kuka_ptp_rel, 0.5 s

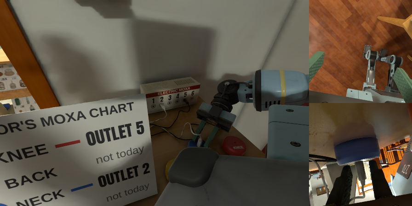R joints 107 122 -94 125 -26 73 -106, 245 -382 842, 9 89 -46, -99 10 1, 28. L joints 26 138 44 97 143 -105 38, 388 294 1154, 0 0 -100, 0 -100 0, 110. Torso joints 271. Base. Head -54 36. Camera 206 -71 1188, 47 -66 -58, -81 -58 0

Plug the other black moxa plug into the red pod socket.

R: PTP_REL {A1 -0.19, A2 0.93, A3 2.10, A4 -2.56, A5 0.51, A6 3.46, A7 0.19}
R: GRIP(28.5)
